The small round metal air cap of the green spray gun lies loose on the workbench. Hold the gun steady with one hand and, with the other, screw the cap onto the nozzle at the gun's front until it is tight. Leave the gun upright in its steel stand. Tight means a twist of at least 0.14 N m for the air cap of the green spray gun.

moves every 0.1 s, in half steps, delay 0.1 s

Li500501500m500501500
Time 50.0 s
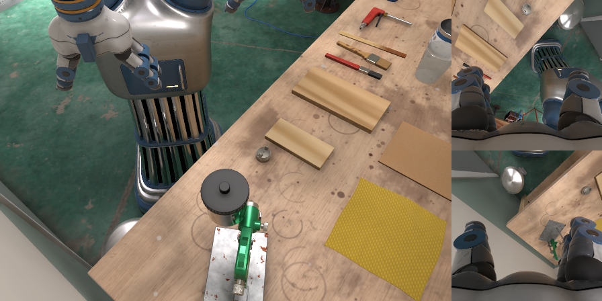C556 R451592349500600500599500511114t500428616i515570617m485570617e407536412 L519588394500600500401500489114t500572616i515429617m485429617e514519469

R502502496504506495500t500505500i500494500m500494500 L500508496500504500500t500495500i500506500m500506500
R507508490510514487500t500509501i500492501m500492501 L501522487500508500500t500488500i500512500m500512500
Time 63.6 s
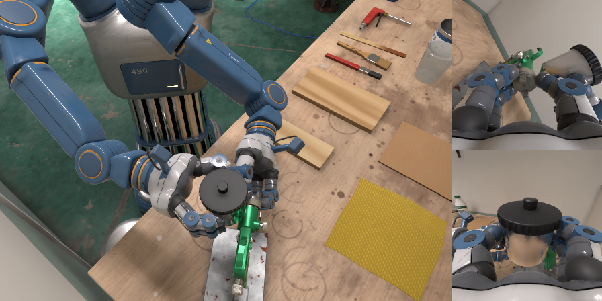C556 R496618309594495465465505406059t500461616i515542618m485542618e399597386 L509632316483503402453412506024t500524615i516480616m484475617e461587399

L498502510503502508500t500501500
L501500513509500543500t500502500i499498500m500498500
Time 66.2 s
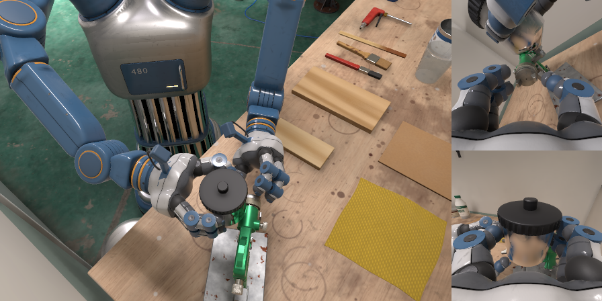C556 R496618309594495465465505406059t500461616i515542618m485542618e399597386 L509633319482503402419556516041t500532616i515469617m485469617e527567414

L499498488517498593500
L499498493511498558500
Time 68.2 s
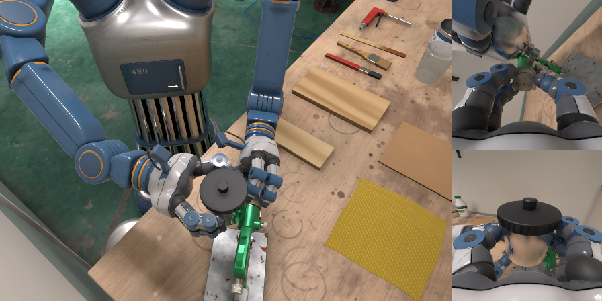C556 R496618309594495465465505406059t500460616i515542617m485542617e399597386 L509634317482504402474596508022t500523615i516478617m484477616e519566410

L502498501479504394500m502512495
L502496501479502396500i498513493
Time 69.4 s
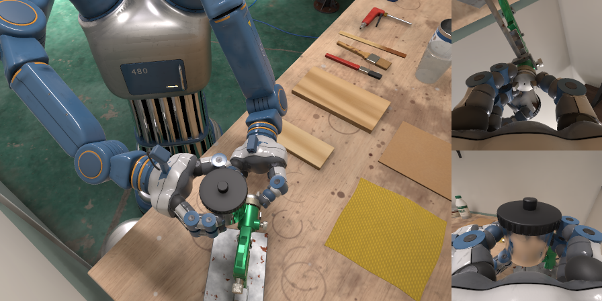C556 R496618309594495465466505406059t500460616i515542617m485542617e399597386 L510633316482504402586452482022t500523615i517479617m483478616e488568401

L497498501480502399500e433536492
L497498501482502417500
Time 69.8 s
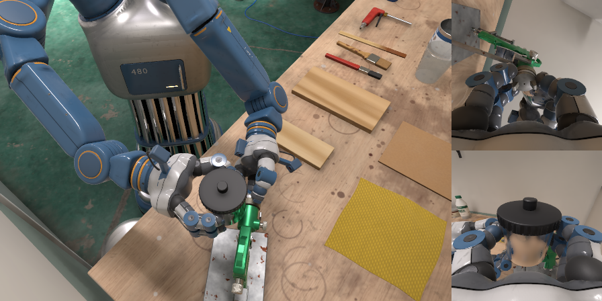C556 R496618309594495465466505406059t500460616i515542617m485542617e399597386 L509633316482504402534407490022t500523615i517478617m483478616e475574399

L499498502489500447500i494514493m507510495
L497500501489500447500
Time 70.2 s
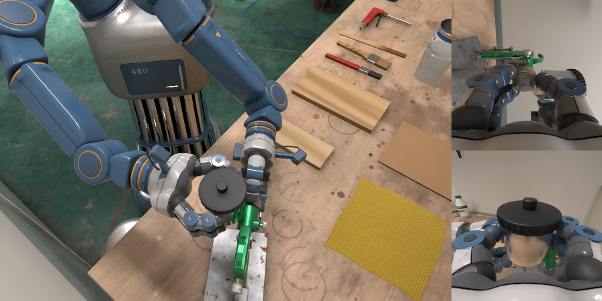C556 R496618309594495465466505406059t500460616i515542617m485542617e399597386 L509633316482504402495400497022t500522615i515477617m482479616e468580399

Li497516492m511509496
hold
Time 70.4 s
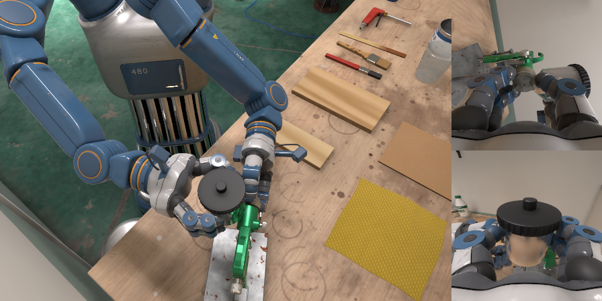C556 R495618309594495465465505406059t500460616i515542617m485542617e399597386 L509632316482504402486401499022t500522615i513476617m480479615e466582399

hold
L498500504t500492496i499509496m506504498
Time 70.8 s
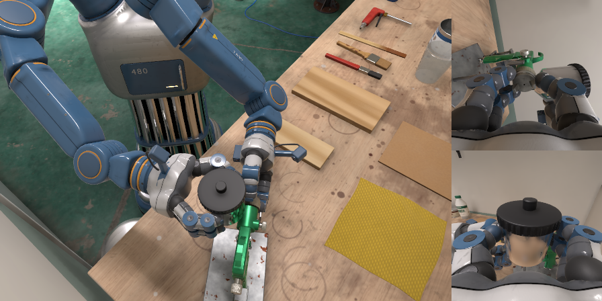C556 R495618309594495465465505406059t500460616i515542617m485542617e399597386 L509632316482504402486401499023t500523615i513475618m480479616e466582399

L502500514t500502500i500499500m500498500
L506500531t500502499i499499499m501498500
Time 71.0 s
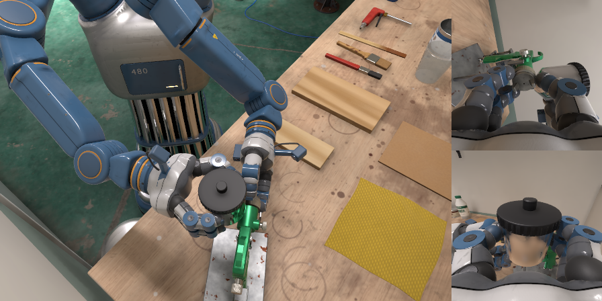C556 R496618309594495465466505406059t500460616i515542617m485542617e399597386 L509632317482503402485401499026t500524616i513474618m479478616e466582399

L510498551t500502499i499499499m501497500
L514498567t500509500i500493499m502491501
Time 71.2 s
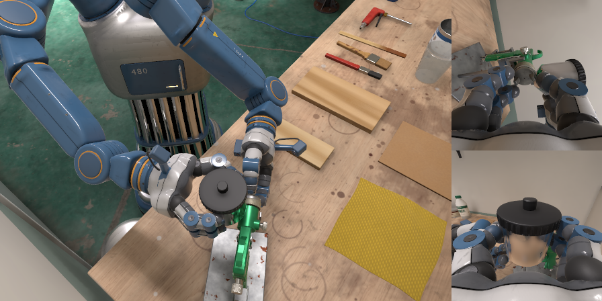C556 R496618309594495465466505406059t500460616i515542617m485542617e399597386 L510632321482503402485401499027t500525615i513474618m480477616e465582399

L515498575t500509501i502493500m503491501
L512498567t500508501m504492501
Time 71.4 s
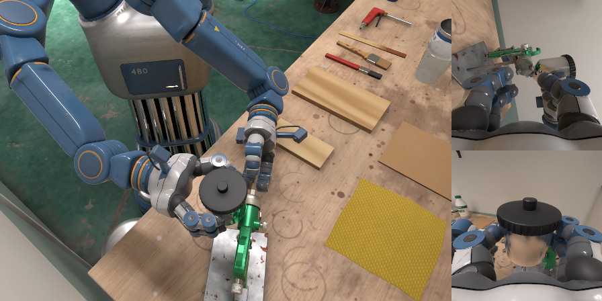C556 R496618309594495465466505406059t500460616i515542617m485542617e399597386 L511632331482503402485401499037t500530615i513470617m481472616e464580400

L509498552m503495501
L507500529
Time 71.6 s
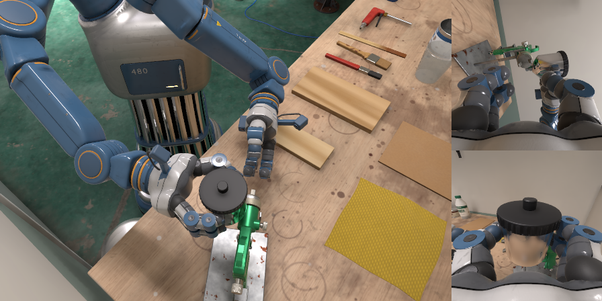C556 R496618309594495465466505406059t500460616i515542617m485542617e399597386 L512632336482503402485401499042t500533616i514468617m483469617e464579400

L502500510i501499500
Lt500501500m501499500
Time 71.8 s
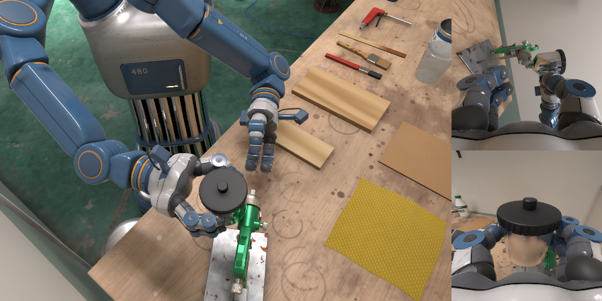C556 R496618309594495465465505406059t500460616i515542617m485542617e399597386 L513632338482503402485401499044t500534616i515467617m484468617e464579400

hold
Rt500511497i500490498m500490498
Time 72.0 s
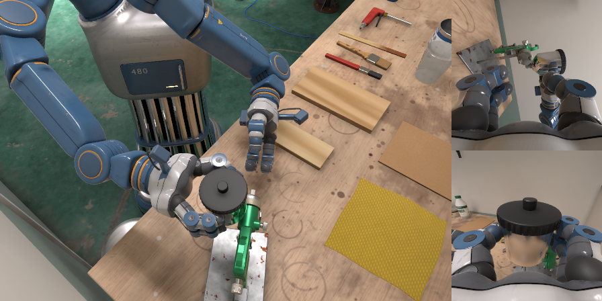C556 R496618309594495465465505406059t500460616i515542617m485542617e399597386 L513632338482503402485401499045t500535616i515467617m484467617e464579400

Rt500504500i500497500m500497500 Lm500499500
R499498502t500499500i500501500m500501500
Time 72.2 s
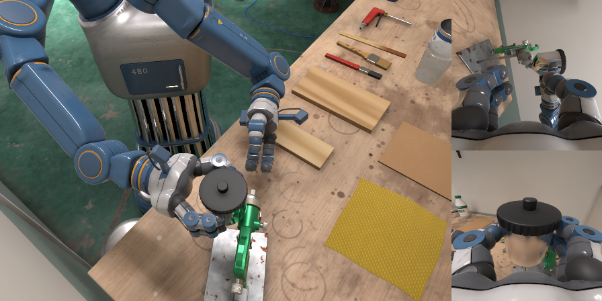C556 R496618309594495465465505406059t500460616i515542617m485542617e399597386 L513632338482503402485401499045t500535616i515466617m485467617e464579400

R497500501t500499500i500501500m500501500
R497500503t500498500i500501500m500502500
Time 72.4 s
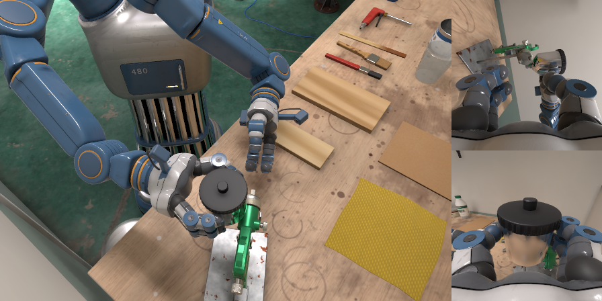C556 R496618309594495465465505406062t500459616i515543617m485543617e399597386 L513632338482503402485401499046t500535616i515466617m485467617e465579400

R491500505t500498500i500502500m500502500
R484498506t500493500i500506500m500506500
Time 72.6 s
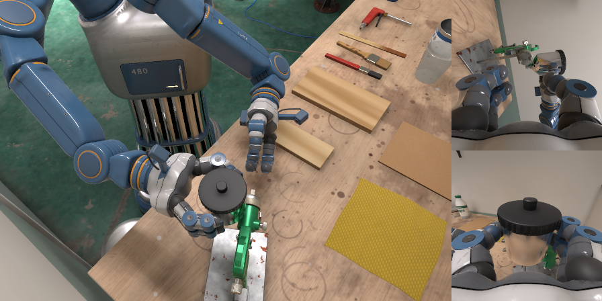C556 R495618309594495465465505406064t500458616i515544617m485544617e398597386 L513632338482503402485401499046t500535616i515466617m485467617e465579400

R466500513t500488500i500511500m500511500
R449502521t500485500i500513500m500513500
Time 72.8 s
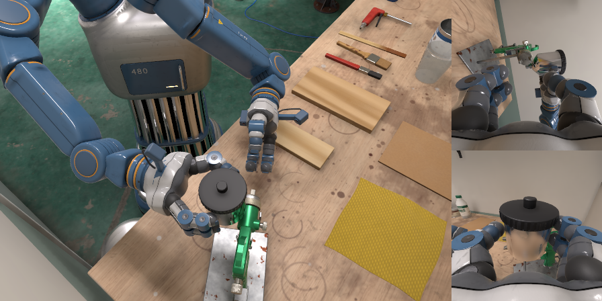C556 R493618310594495465465505406068t500455616i515546617m485546618e396597386 L513632338482503402485401499046t500535616i515466617m485466617e465579400

R437502524i500509500m500509500
R433502527
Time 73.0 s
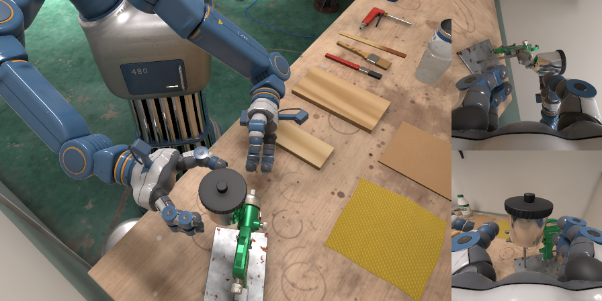C556 R485619313593495465465505406088t500445616i515555618m485555618e385596386 L513632338482503402485401499046t500535616i515466617m485466617e465579400

R441502524
R457502518
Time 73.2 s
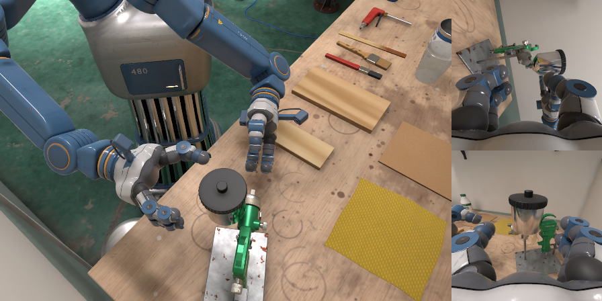C556 R478619316593495465465505406091t500442616i515556618m485556618e377595388 L513632338482503402485401499046t500535616i515466617m485466617e465579400

R478500510
R494500504
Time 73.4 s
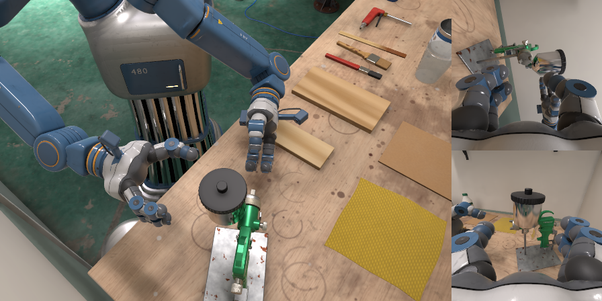C556 R475619317593495465465505406092t500442616i515556618m485556618e375595388 L513632338482503402485401499046t500535616i515466617m485466617e465579400

hold
hold
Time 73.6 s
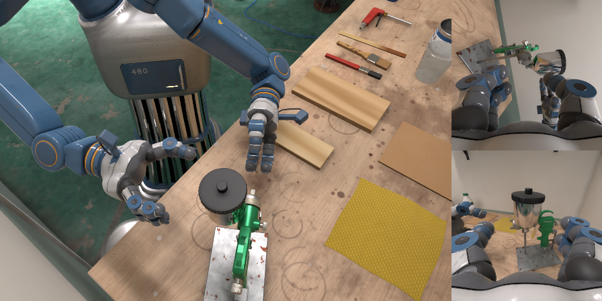C556 R475620317594495465465505406092t500442616i515556618m485557618e375594389 L513632338482503402485401499046t500535616i515466617m485466617e465579400

R499498502
hold
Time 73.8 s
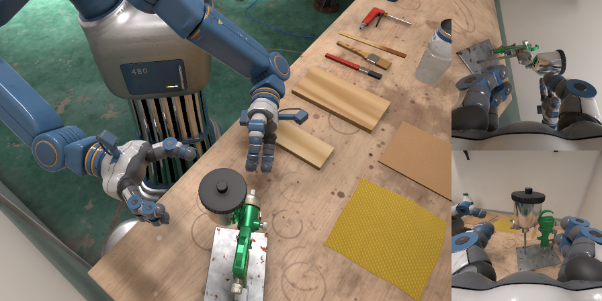C556 R475620317594495465465505406092t500442616i515556618m485557618e375594389 L513632338482503402485401499046t500535616i515466617m485466617e465579400

hold
hold
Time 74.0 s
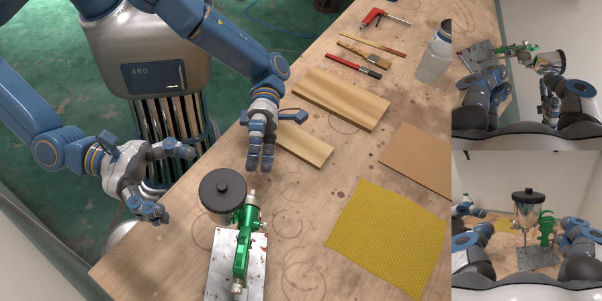C556 R475619317594495465465505406092t500442616i515556618m485557618e375594389 L513632338482503402485401499046t500535616i515466617m485466617e465579400

hold
hold
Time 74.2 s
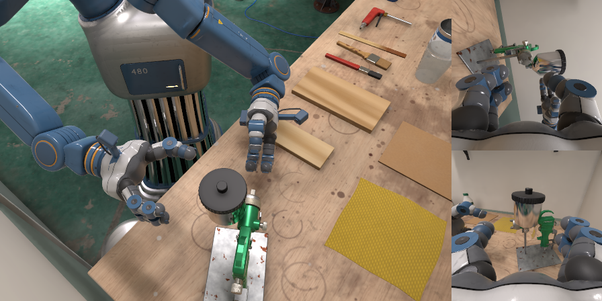C556 R475619317594495465465505406092t500442616i515556618m485557618e375594389 L513632338482503402485401499046t500535616i515466617m485466617e465579400

done
